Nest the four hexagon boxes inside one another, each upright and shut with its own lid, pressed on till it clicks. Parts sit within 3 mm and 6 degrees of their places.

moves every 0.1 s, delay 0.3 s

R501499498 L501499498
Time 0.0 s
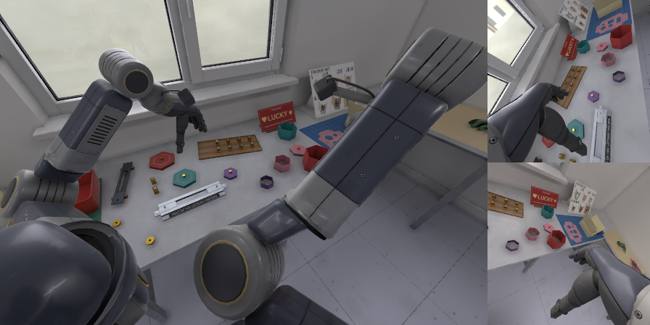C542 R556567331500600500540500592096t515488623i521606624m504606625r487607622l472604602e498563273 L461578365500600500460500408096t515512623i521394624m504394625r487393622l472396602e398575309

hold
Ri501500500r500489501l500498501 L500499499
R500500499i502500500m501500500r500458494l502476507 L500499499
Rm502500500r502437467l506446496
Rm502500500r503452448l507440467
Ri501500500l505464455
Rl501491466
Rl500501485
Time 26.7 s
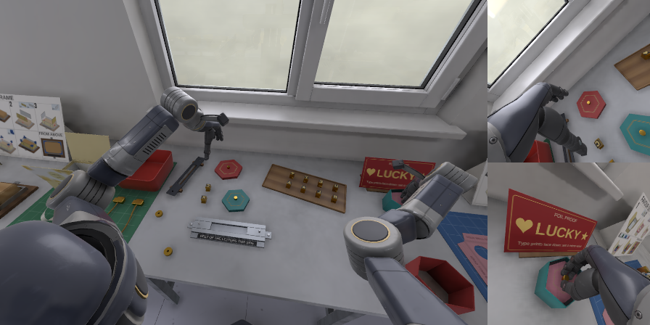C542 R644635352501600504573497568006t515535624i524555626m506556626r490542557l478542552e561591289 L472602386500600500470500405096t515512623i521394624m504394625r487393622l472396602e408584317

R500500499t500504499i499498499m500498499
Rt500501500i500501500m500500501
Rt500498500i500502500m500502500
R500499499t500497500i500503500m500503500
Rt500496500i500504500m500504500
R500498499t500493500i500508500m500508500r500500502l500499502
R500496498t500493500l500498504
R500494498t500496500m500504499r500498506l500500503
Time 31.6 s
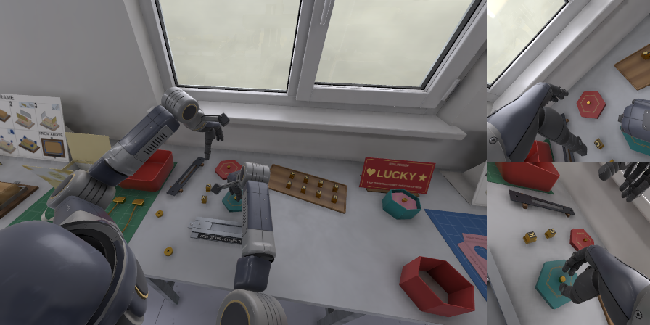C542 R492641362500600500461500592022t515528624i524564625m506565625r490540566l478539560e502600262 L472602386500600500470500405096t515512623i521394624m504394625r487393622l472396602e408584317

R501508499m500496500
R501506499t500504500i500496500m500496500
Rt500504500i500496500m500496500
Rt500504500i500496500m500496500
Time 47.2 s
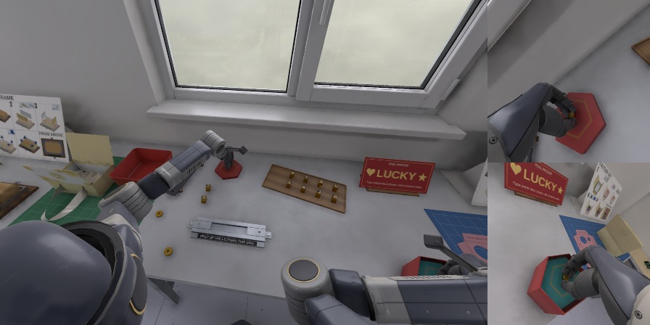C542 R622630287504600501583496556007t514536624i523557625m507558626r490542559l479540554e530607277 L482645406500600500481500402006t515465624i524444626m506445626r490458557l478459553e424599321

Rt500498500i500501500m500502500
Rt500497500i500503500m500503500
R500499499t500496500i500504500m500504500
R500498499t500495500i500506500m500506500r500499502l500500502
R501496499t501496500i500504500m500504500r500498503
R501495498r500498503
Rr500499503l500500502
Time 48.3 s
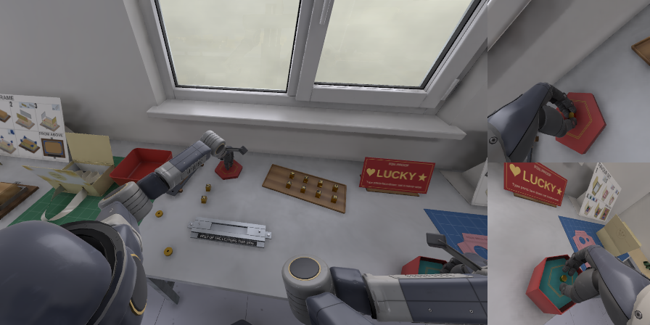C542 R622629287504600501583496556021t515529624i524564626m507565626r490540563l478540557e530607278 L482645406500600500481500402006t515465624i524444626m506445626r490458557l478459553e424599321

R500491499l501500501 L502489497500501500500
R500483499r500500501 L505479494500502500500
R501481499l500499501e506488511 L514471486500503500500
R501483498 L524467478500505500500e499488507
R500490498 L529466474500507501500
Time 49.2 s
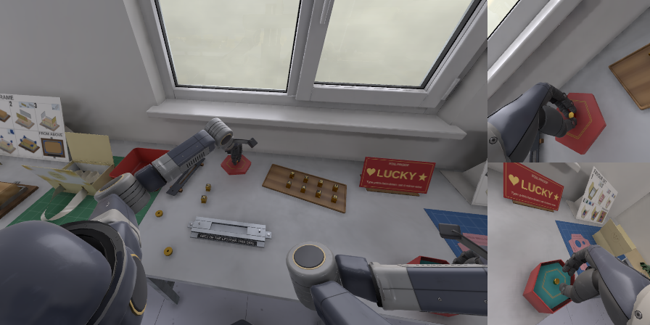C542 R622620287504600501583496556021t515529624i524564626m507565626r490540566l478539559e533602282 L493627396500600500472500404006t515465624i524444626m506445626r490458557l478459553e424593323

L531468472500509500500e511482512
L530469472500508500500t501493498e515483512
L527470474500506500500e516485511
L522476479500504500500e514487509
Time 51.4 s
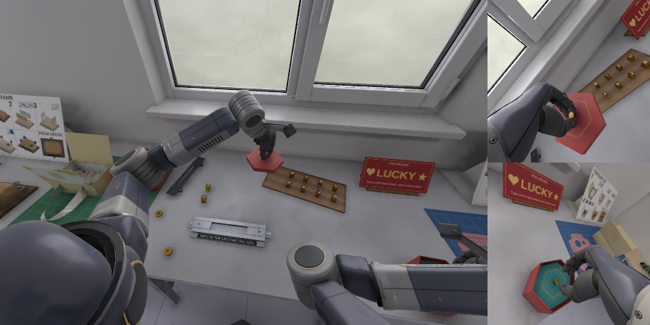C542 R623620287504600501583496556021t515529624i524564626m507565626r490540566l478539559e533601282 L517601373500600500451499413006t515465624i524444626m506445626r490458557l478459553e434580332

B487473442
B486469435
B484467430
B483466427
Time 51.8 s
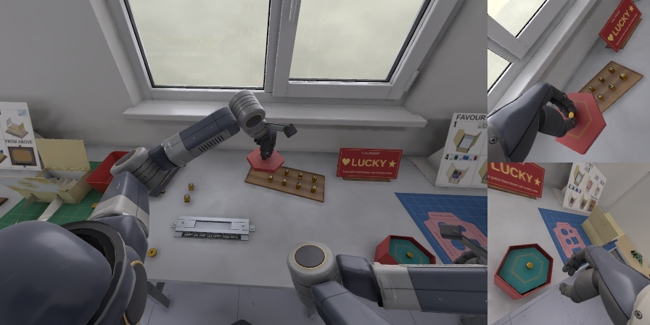C542 R623620287504600501583496556021t515529624i524564626m507565626r490540566l478539559e533601281 L518601373500600499451499413006t515465624i524444626m506445626r490458557l478459553e435580332

B483466426
B484466428
B484468432
B486471438
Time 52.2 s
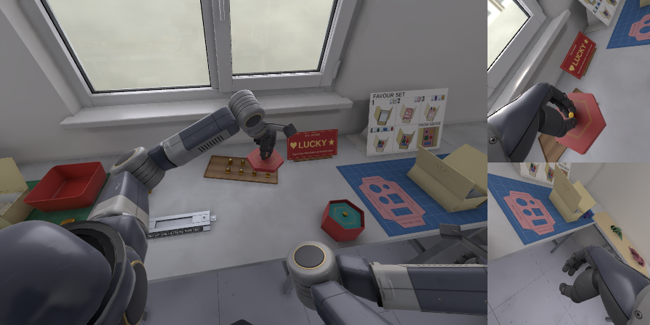C542 R622620287504600501583497556021t515529624i524564626m507565626r490540566l478539559e533601281 L517601373500600499451499413006t515465624i524444626m506445626r490458557l478459553e434580332

B488475446
B491480456
B493485468
B496491481
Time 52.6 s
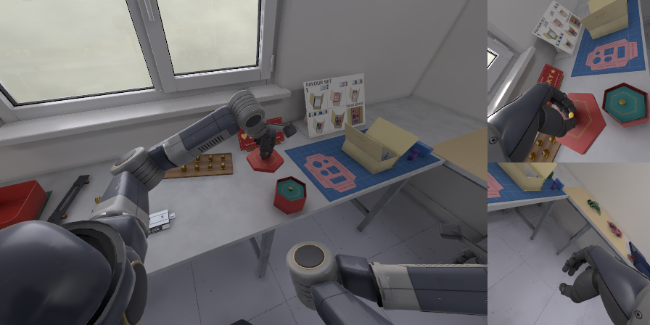C542 R622620287503600501583497556021t515529624i524564626m507565626r490540566l478539559e532601282 L517601373499600500451499413006t515465624i524444626m506445626r490458557l478459553e434580333

L498500500500500499500
hold
hold
L499499499
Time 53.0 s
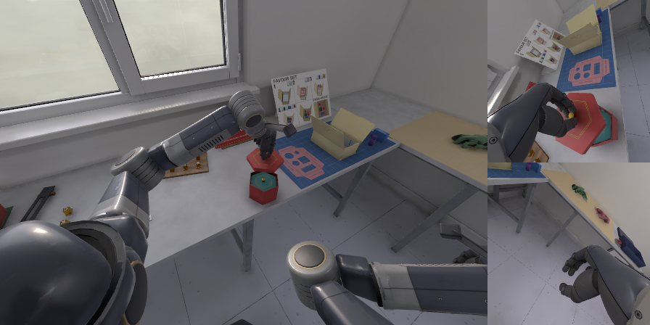C541 R622620287503600501583497556021t515529624i524564626m507565626r490540566l478539559e532601283 L517601374499600500451499413006t515465624i524444626m506445626r490458557l478459553e434580333

hold
hold
hold
hold
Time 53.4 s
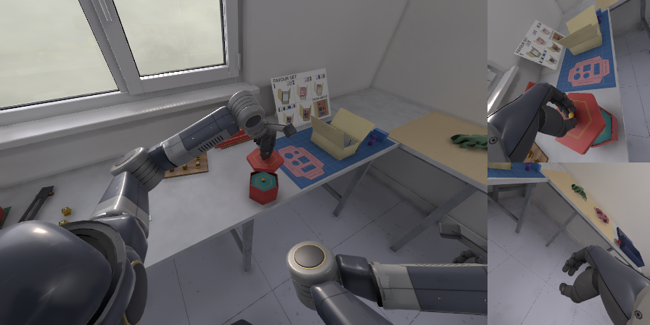C542 R623620287504600501583496556021t515529624i524564626m507565626r490540566l478539559e533601282 L518601373500600500451500413006t515465624i524444626m506445626r490458557l478459553e434580332

L500500499500501500500
L500504499500506500500
L500509498500511500500
L500511498500514500500
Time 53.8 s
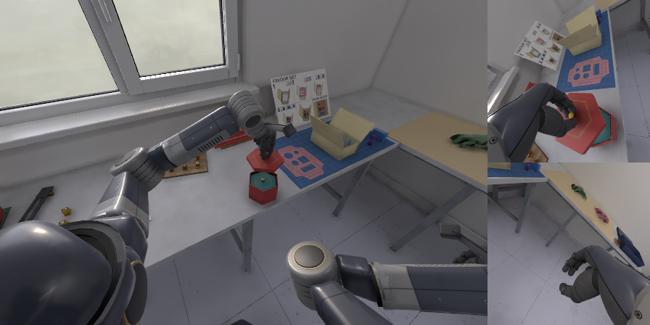C542 R622620287504600501583496556021t515529624i524564626m507565626r490540566l478539559e533601282 L517601373500600500451500413006t515465624i524444626m506445626r490458557l478459553e434580333

L500510499500515500500
L500509499500515499500
L501509498501515499500
L501511498501514500500
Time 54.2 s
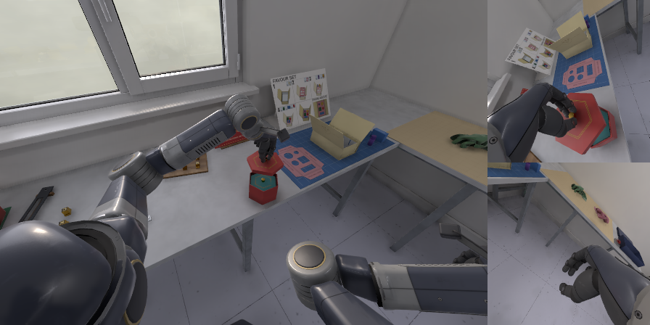C542 R622620287504600501583496556021t515529624i524564626m507565626r490540566l478539559e533601282 L518604373500600499439499421006t515465624i524444626m506445626r490458557l478459553e432583331

L500510498500512500500
L500506498500507500500e498501499
L500501499
hold
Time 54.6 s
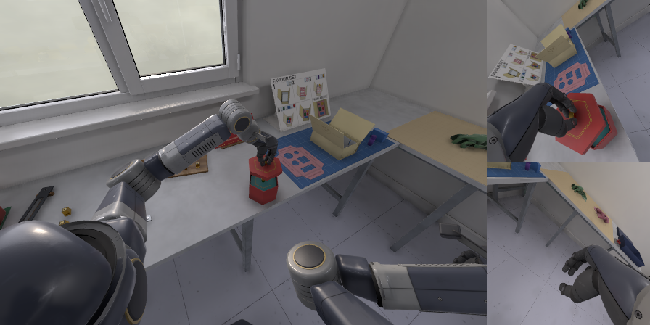C542 R622620287504600501583496556021t515529624i524564626m507565626r490540566l478539559e533601282 L518609373500600500423500437006t515465624i524444626m506445626r490458557l478459553e430587329

L500499499500500500500
hold
L500500499
L500506498
L500513498501501499500
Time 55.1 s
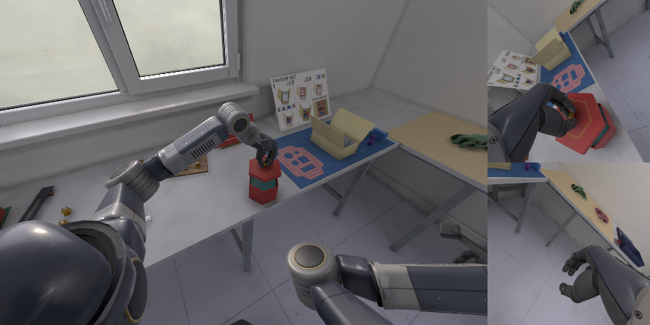C542 R622620287504600501583496556021t515529624i524564626m507565626r490540566l478539559e533601282 L518611373500600500419500442006t515465624i524444626m506445626r490458557l478459553e430588329

L500518498
L500521497501502499500
L501521498
L500518499501501499500
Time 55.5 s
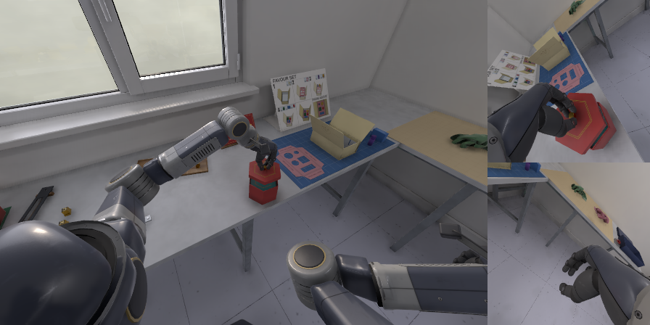C542 R622620287504600501583496556021t515529624i524564626m507565626r490540566l478539559e533601282 L518615373501600501418501443006t515465624i524444626m506445626r490458557l478459553e429590328

L500514498501500499500
L500509498
L500504499
hold
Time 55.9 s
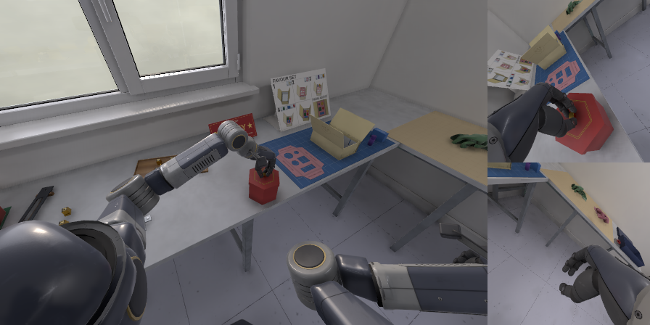C542 R622620287504600501583496556021t515529624i524564626m507565626r490540566l478539559e533601282 L518624372502600502417503444006t515465624i524444626m506445626r490458557l478459553e428596324

hold
hold
L500503499
L500506499e499500499
L500508499
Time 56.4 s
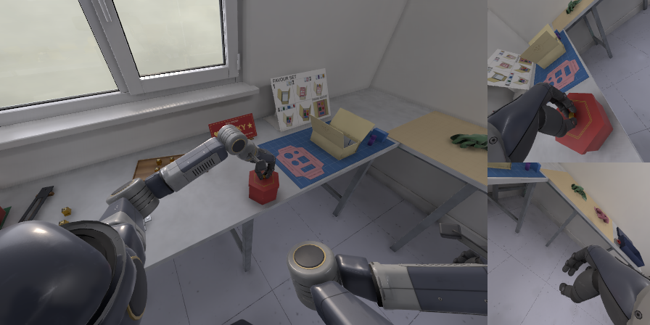C542 R622620287504600501583496556021t515529624i524564626m507565626r490540566l478539559e533601282 L518626372503600502417503444006t515465624i524444626m506445626r490458557l478459553e428598323

L500511499
L500512499
L500514499
hold
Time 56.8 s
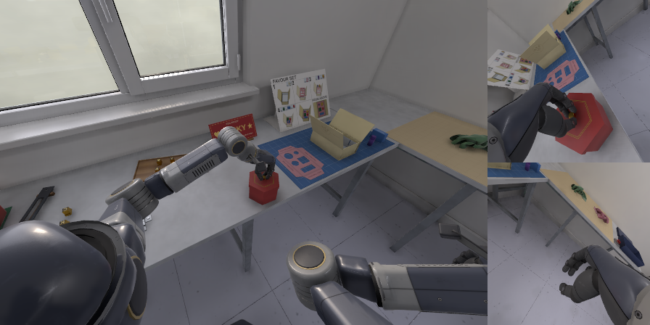C541 R623620287504600501583496556021t515529624i524564626m507565626r490540566l478539559e533602283 L518627373503600503417504444005t515465624i524444626m506445626r490458557l478459553e428598324

hold
L500508499
L500502499
L500496499
L500490498
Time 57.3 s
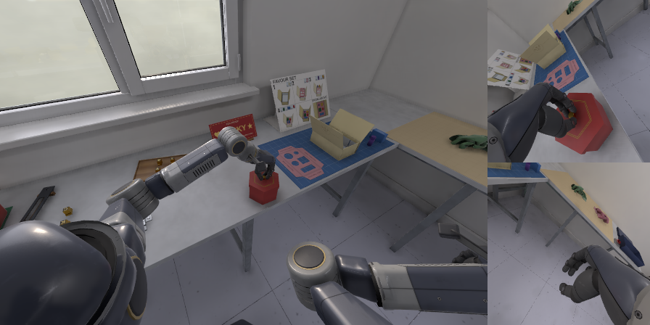C541 R623620288504600501583496556021t515529624i524564626m507565626r490540566l478539559e533602283 L518627374503600503417504444005t515464624i524443626m506444626r490458557l478459553e428598324

L500490498
hold
hold
L500498499
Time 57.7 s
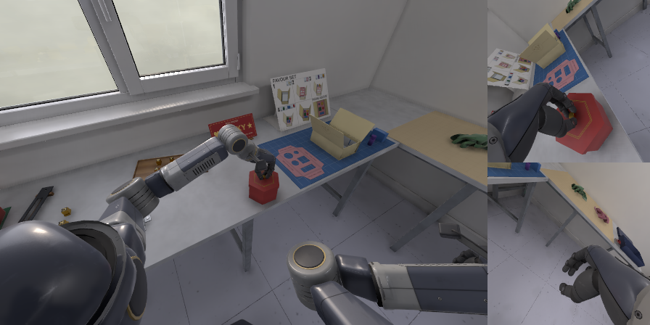C542 R622620287504600501583497556021t515529624i524564626m507565626r490540566l478539559e533601282 L518625372502600502417503444006t515465624i524444626m506445626r490458557l478459553e428597323

hold
hold
L500502499
L500505499
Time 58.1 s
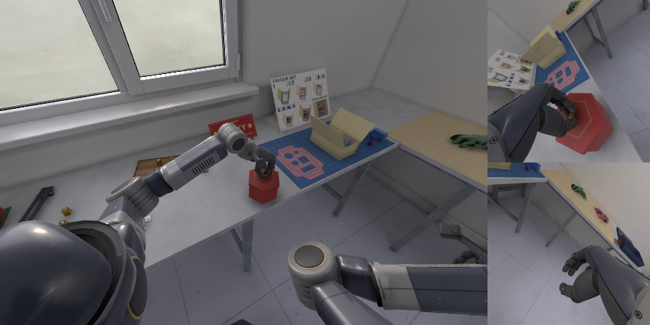C542 R622620287504600501583496556021t515529624i524564626m507565626r490540566l478539559e533601282 L518624372503600502417503444006t515465624i524444626m506445626r490458557l478459553e428597324

L500505499
L500504499t500494499i499503499m500502499
Lt500498500i500501500m500501500
L500499498t500501500i500499500m500499500
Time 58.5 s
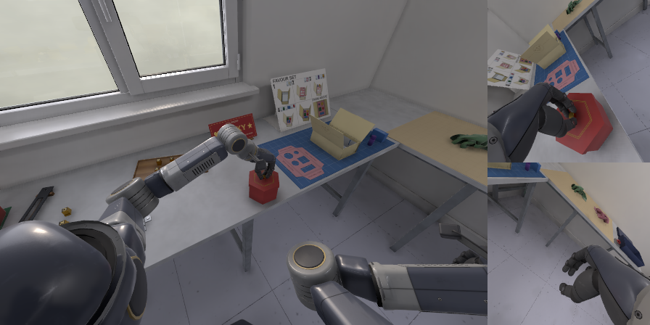C542 R622620287504600501583496556021t515529624i524564626m507565626r490540566l478539559e533602282 L518626372503600502417503444006t515465624i524444626m506445626r490458557l478459553e428598323

Lt500503500i500498500m500498500
Lt500504500i500497500m500497500
Lt500504500i500496500m500496500
L500497499t500513500i500488500m500487500r500501504l500500502
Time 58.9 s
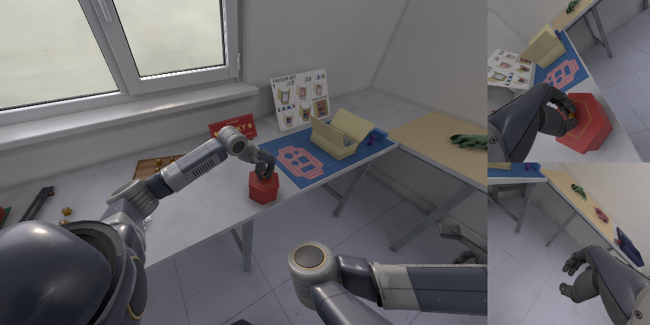C542 R622620287504600501583496556021t515529624i524564626m507565626r490540566l478539559e533602282 L518627372503600502417503444008t515466625i524442626m506444626r490458557l478459553e428598323

L500488497t500520500i500483500m500481500
L499478494t500515500i500483500m500482500l501503503e498488506
L498470485i500490499r500500502l501502503e495485506
L497464476r500500502l501501503e494486505
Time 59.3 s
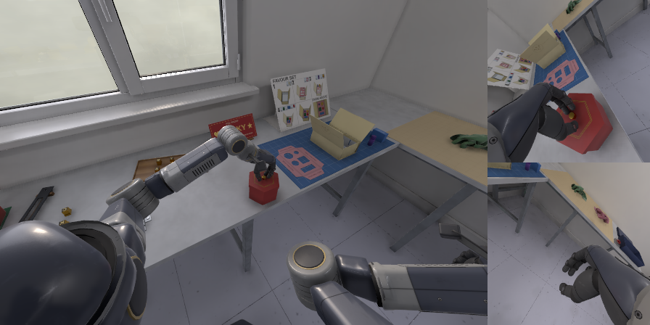C542 R622620287504600501583496556021t515529624i524564626m507565626r490540566l478539559e533602282 L518626372503600502417503444027t515475625i524433626m506434626r490459559l478459554e428598323

L496463469r500500502e494486504
L495466469r500500502l500500502
L496474475r500500502
L498482482r500500502
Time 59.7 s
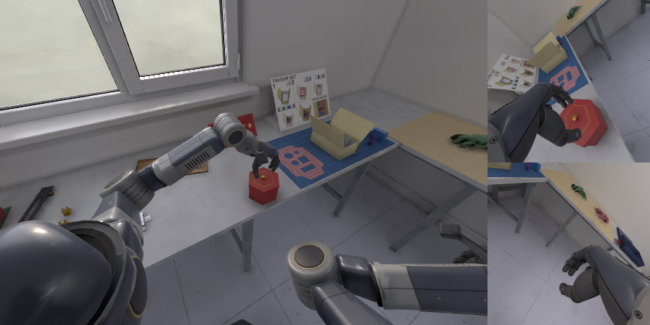C542 R622620287504600501583496556021t515529624i524564626m507565626r490540566l478539559e533601282 L517612365503600502417504444052t515487625i524420625m506419626r490459563l479461557e426592325

L499490491
Lm501500499r500501501
Ll500500501
hold
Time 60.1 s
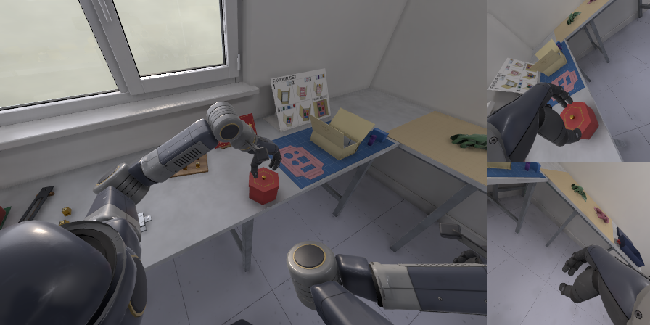C542 R622620287504600501583496556021t515529624i524564626m507565626r490540566l478539559e533601282 L515602355503600502417504444052t515487625i524420625m506419626r490459565l479461559e424588326

L500500498
hold
hold
hold
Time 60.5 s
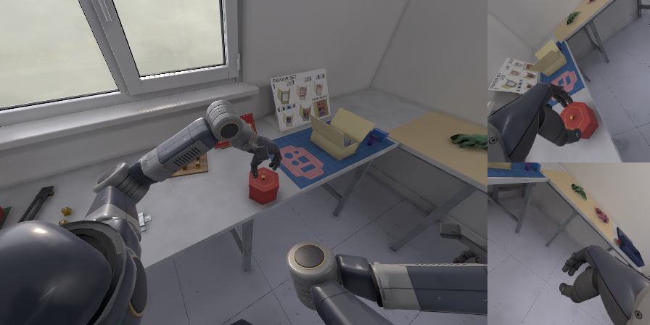C542 R622620287504600501583496556021t515529624i524564626m507565626r490540566l478539559e533601282 L515601355503600502417503444052t515487625i524420625m507419625r490460566l478461560e424587327

hold
hold
hold
hold
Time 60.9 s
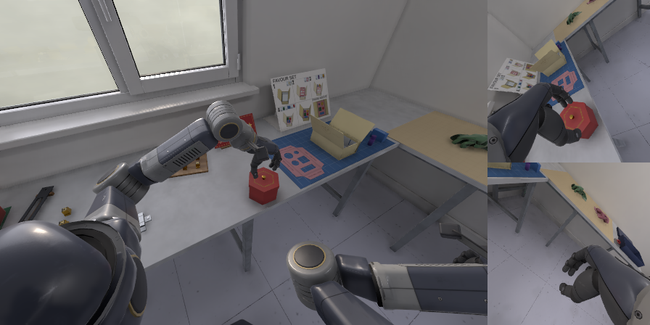C542 R622620287504600501583496556021t515529624i524564626m507565626r490540566l478539559e533601282 L515602355503600502417503444052t515487625i524420625m507419625r490460566l478461560e424587326

done
